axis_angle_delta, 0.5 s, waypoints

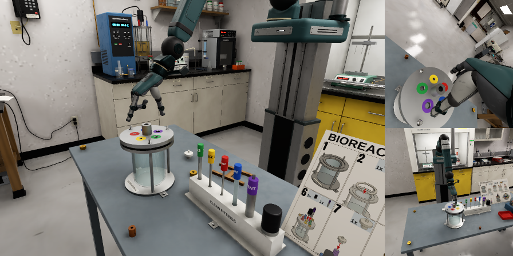R 695 106 254, 0 0 -100, 99 15 0, 72, tips 15 -12 123, 15 106 124, 6 44 75. Base. Camera 866 817 478, -40 -85 -35, -90 43 1

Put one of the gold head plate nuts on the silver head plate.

position: -4.0 0.8 2.0; gripper: 3.7; thumb: 0.0 2.6 0.2; index: 0.0 -2.3 0.2; middle: 0.0 0.0 0.0
